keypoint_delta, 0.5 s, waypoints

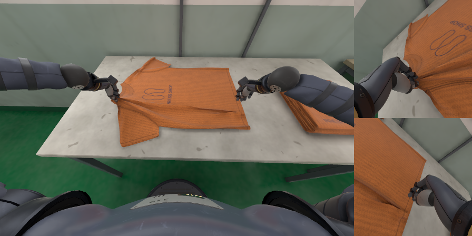R 305 419 403, 0 100 0, 3 0 100, 0, tips 14 60 117, 22 50 122, 4 46 121, -12 51 122, -28 53 109. L -300 421 419, 0 100 0, -2 0 -100, 0, tips 16 -34 125, 22 -49 125, 5 -49 126, -12 -46 121, -27 -87 110. Base. Head 0 55. Camera 492, 0 82 57, 100 0 0

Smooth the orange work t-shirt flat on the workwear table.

R500496502500500500500500500t498481507i502504502m499507503r500500500l500500500 L500496502500500500500500500t503464482i496522489m500511493r500499500l499499500 B500500500 E499500
